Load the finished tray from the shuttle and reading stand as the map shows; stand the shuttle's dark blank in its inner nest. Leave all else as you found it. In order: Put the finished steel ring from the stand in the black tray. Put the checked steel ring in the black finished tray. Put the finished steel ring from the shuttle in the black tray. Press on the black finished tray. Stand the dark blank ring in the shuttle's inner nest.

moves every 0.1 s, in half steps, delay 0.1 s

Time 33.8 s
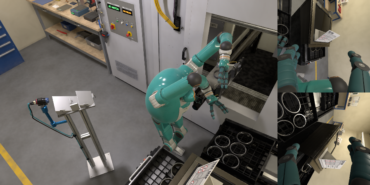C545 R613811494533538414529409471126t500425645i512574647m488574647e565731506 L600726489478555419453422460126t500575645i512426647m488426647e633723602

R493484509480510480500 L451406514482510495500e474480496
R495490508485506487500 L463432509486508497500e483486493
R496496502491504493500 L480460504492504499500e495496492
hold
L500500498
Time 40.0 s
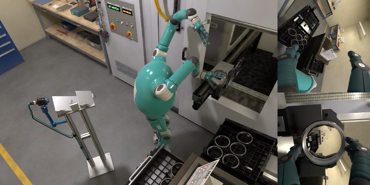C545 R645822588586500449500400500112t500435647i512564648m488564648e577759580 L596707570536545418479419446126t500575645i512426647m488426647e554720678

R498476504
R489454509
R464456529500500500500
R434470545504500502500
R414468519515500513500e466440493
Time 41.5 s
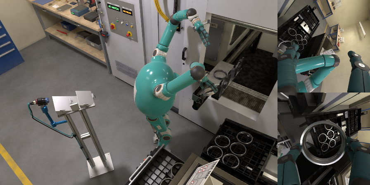C545 R610815548544583465546446429112t500434646i512564648m488564648e570730504 L596707570536545418479419446126t500575645i512426647m488426647e554720678

R540586423524528520500e516564421 Le502500498
R549590436521526514500e522564448
R557592442519524510500e523562462
R558598448518522505500e528564472
R562600455516520503500e532566480
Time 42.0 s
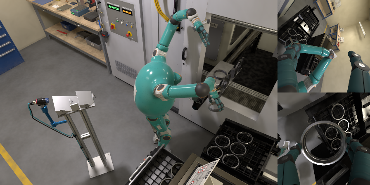C545 R622838532525593474534467412112t500434647i512564648m488564648e575744490 L595706571536545418479419446126t500575645i512426647m488426647e554720678

R565596461516518499500e531564488
R567596463516518495500e531564494
R569596469517516493500e532570499
R570596472515516493500e534574505
R570592476515514491500e531574509
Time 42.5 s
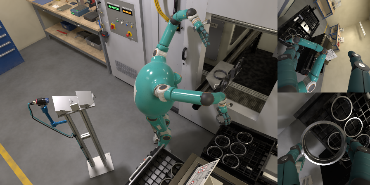C545 R643868521522596486516482403112t500435647i512564648m488564648e585767488 L596707570536545418479419446126t500575645i512426647m488426647e554720678

R566588479515512491500e527574510
R553568486511508491500e519562512
R537546493507506493500e513544509
R520520500504504494500e506522506
Re504508502
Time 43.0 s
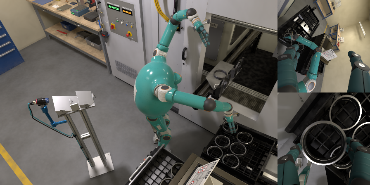C545 R655886517526596492507490401112t500435647i512564648m488564648e590782490 L596707571536545418479419445126t500575645i512426647m488426647e555720678

hold
hold
hold
hold
R498520506498496500500
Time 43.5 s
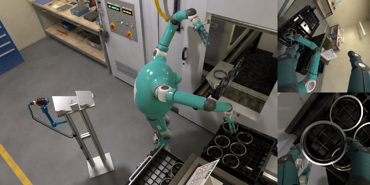C545 R655885517527596493507490401112t500435647i512564648m488564648e590781490 L596707570536545418479419446126t500575645i512426647m488426647e555720678

R497544510496492502500
R500562504
R506562498
R504554496e509540519
R504538496t500541500i500470502m500471502e507528517
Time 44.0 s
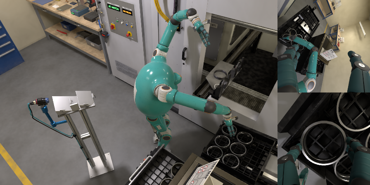C545 R656900518526596492510489401112t500435647i512564648m488564648e593793495 L596707570536545418479419445126t500575645i512426647m488426647e555720678

R502518498
hold
R498506498
hold
R500498500500500500500 L500500500
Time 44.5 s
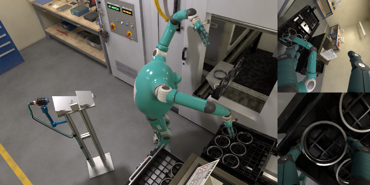C545 R656902518527596493510490401112t500436647i512565647m488565648e593794495 L596707571536545418479419446126t500575645i512426647m488426647e554720678

hold
hold
hold
R500498500500500500500
hold
hold
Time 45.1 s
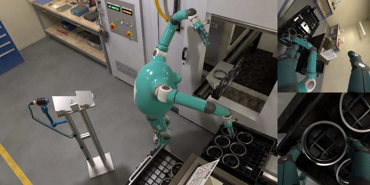C545 R656902518526596494511491401112t500436647i512566647m488565648e593794495 L596707571536545418479419446126t500575645i512426647m488426647e554720678

hold
Rt500537501m500471503
R500500500t500518502i500485502m500486502
Rt500499500i500501500m500501500
Rt500499500i500502500m500502500
Rt500498500i500503500m500503500
Rt500498501i500503501m500503501
hold
Rt500497500i500499500m500499500
Rt500497499m500499499
R498484502496500500500i500500499m500500499
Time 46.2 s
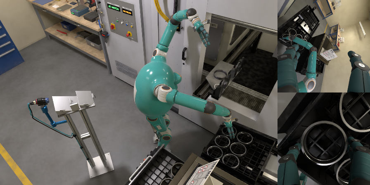C545 R656902518526596494510490401121t500430647i512569648m488568648e593794495 L596707571536545418479419446126t500575645i512426647m488426647e554720678

R496458502t500497499i500503499m500503499
R489434507t500494499i500505499m500505499
R483416511
R472404520502500502500t500496499e482424478
R460396527e474418478
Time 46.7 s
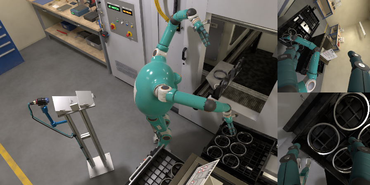C545 R652883520527596492510489401126t500425646i512574646m488573646e590779490 L596707570536545418479419446126t500575645i512426647m488426647e554720678

R453394530504500502500e468420477
R451392532504500502500t500501500
R449394532504502504500
R451392532504502504500
R449390532504500504500e457438485
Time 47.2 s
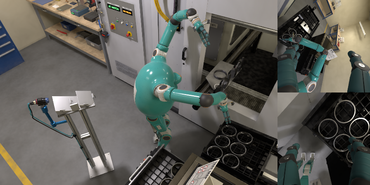C545 R639854528525597495510492401126t500425645i512574646m488574646e579760484 L596707571536545418479419446126t500575645i512426647m488426647e554720678

R449392532504500504500e457440489
R449392532
R449392532504502502500
R451390532504502502500
R451390532504500504500e462458499
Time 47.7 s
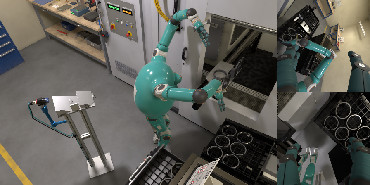C545 R625824537524597497509495401126t500425645i512574646m488574646e568746480 L596707571536545418479419446126t500575645i512426647m488426647e555720678

R451390534504500504500e462454503
R449392532504500504500
R449394532504500504500
R451394530
R460410527504500502500
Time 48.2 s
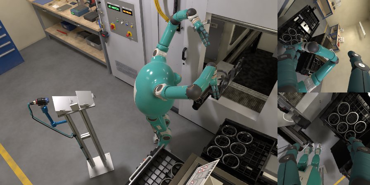C545 R611795545522598500509498400126t500425645i512574646m488574646e558736481 L596707571536545418479419446126t500575645i512426647m488426647e555720678

R470434520
R483460511e489484509
R494484506e493488507
hold
hold
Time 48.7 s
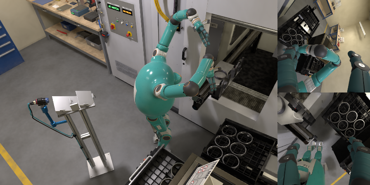C545 R606785548521598501509499400126t500425645i512574646m488574646e555732483 L596707571536545418479419446126t500575645i512426647m488426647e554720678

hold
hold
B500500501
B502501509
B505503522
B508505537
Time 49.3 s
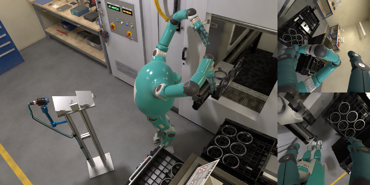C545 R607785550521598501511499401126t500425645i512574646m488574646e559732485 L596707572537545419480419445126t500575645i512426647m488426647e552720680

B511507550
B514509560
B515510567
B515511571
B515511571
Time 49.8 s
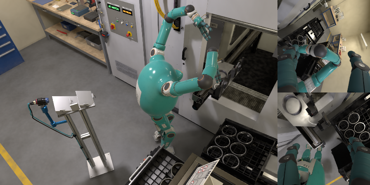C545 R621785576520598506532499405126t500425645i512574646m488574646e589732504 L605707596554545429492419442126t500575645i512426647m488426647e538720692

B515510569
B514509563
B512508555
R500500498 B509506543
B506504530
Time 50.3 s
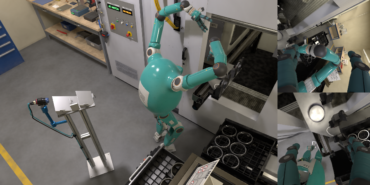C545 R628785608518598510554499416126t500425645i512574646m488574646e613732528 L608707623569545444506419442126t500575645i512426647m488426647e521720700

B503502515
hold
hold
hold
hold
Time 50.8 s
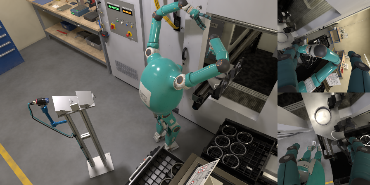C545 R628785612518598511557499418126t500425645i512574646m488574646e615732531 L607707627571545446508419442126t500575645i512426647m488426647e519720701

hold
hold
hold
R502504502500498498500
R513520517497488490500
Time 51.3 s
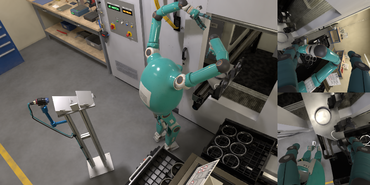C545 R628785613519598511557499418126t500425645i512574646m488574646e615732531 L607707627571545446508419442126t500575645i512426647m488426647e519720701

R528540532494476479500
R546564550494466471500
R561580561499464468500
R569592560504478474500e532524547
R572596552513496483500e535534541
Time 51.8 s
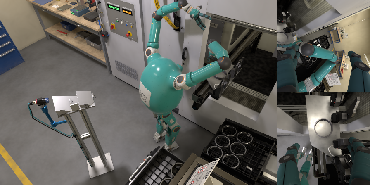C545 R642803626537591516574481435126t500425645i512574646m488574646e622736543 L608707627571545447508419442126t500575645i512426647m488426647e519720701

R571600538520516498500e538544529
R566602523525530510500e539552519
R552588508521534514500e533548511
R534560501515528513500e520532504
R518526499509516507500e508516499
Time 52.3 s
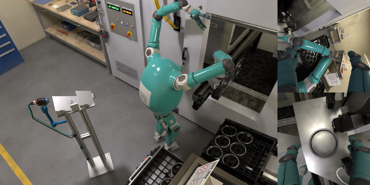C545 R656827633535591523558498419126t500425645i512574646m488574646e631747549 L608707627571545447508419442126t500575645i512426647m488426647e519720701

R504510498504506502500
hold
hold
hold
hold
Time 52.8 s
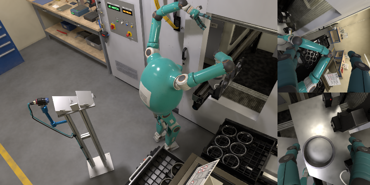C545 R657828633535591524556500417126t500425645i512574646m488574646e631748548 L608707627571545446508419442126t500575645i512426647m488426647e518720701

R477494510496488504500
R456492521492476505500
R461492513494468502500
R478500496500466498500
R499532486506478498500
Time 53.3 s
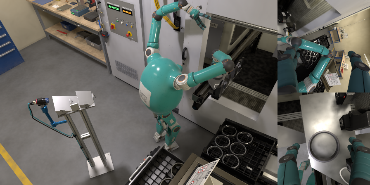C545 R649827635529592527573498431126t500425645i512574646m488574646e631748547 L607707628571545446508419442126t500575645i512426647m488426647e518720701

R513562483508492499500e512526481
R513566489
R504548498t500504500i500495500m500495500
R498526500t500512500i500487500m500487500
Rt500507503i500497502m500497502
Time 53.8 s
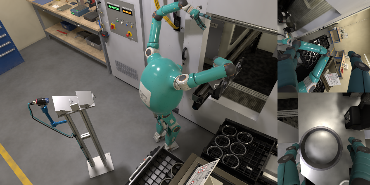C545 R651840633528591532575500434123t500428645i512568647m488567647e634754546 L607707628571545446508419442126t500575645i512426647m488426647e518720701

Rt500506503i500499502m500500502
Rt500506502i500496501m500495501
Rt500511501i500492500m500492500
Rt500511501i500493500m500493500
Rt500511501m500493501
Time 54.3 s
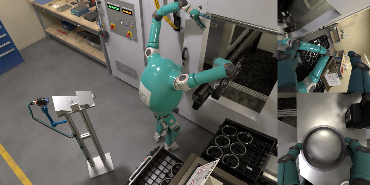C545 R651840632528591532575500434114t500434646i512564648m488566647e634754546 L608707627571545446508419442126t500575645i512426647m488426647e519720701

Rt500511502i500493501m500490502
Rt500512502i500492501m500489502
Rt500514502i500490501m500487502
hold
Rt500516502i500489502m500486502
R500494502
R498470504t500518502i500488502m500485502
R494442504498498498500t500519502i500487502m500483502
R488428501491494485500t500520502i500486502
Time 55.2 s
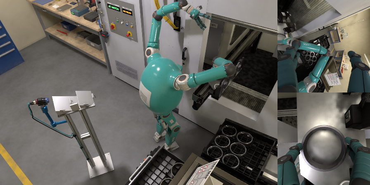C545 R651836633528591532575500434113t500435646i512563647m488565647e633752545 L608707627571545446508419442126t500575645i512426647m488426647e519720701

R484426501482488470500t500521503i500485503m500482503e474448520
R490432503475484458500i500484503m500481503e471442534
R500442506472484452500t500523503m500480503e474452548
R513448511472486450500t500524503i500483502m500480503e475462562
R529454518472488448500t500526503i500483502m500479503e476468568
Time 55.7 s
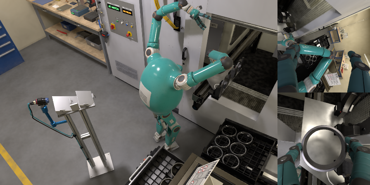C545 R650819633555581520576462447112t500434646i512562648m488565647e626739555 L607707627571545446508419442126t500575645i512426647m488426647e519720701

R546462528472494446500e477478586
R557472535470500447500t500528502i500482502m500478503e480492599
R567482537468506449500e481510611
R571490536466512449500t500530502i500480502m500477503e485530615
R570502534464516453500e497562610
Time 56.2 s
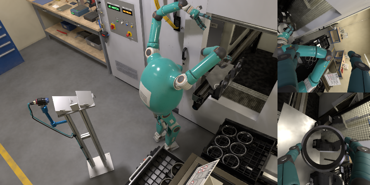C545 R666810641587548503546418466112t500434646i512562648m488564647e620740582 L608707627571545447508419442126t500575645i512426647m488426647e519720701

R564512527461518457500t500532502i500479502m500475503e500578604
R557514521461520459500e488580599
R547520516463520463500t500534502i500478502m500474503e485584589
R533510511472516472500t500535501i500477502m500473502e485566563
R518512503481510482500t500536501i500476502m500472502
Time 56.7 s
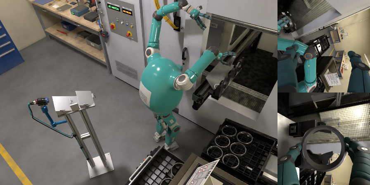C545 R682812648597508477507401493112t500434646i512562648m488564647e618760606 L608707627571545447508419442126t500575645i512426647m488426647e519720701

R510508501489506491500t500537501i500475502m500471502
R506502500494504496500t500538501
Rt500539501i500474502m500470502
R500500498498500500500t500540501i500473502m500469502
Rt500541500i500472502m500468502
